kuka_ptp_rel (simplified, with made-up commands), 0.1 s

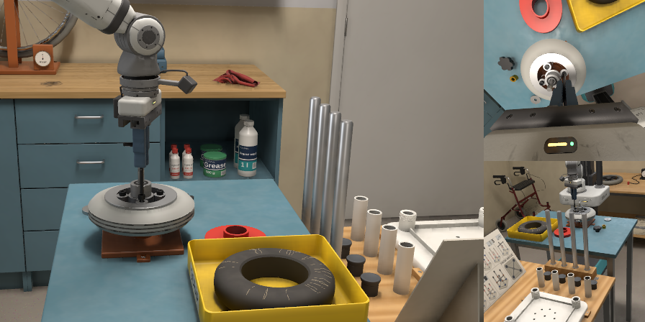R joints -22 24 100 0 56 -139, 547 200 175, 1 0 -100, -32 -95 0, 5. Torso joints 489. Base. Camera 511 -932 534, 18 94 -30, 98 -18 4

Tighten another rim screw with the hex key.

PTP_REL {A1 -0.07, A2 0.02, A3 0.22, A4 0.00, A5 -0.23, A6 0.07}
GRIP(0.0)
